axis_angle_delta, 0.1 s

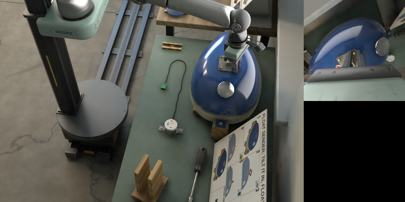R 748 -244 225, 9 -3 -100, -38 -93 -1, 14. Camera 680 -1315 1399, -14 59 -80, 98 19 -4

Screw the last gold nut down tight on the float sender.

position: -0.1 0.0 0.0; rotation: -0.08 0.02 1.00 23.6
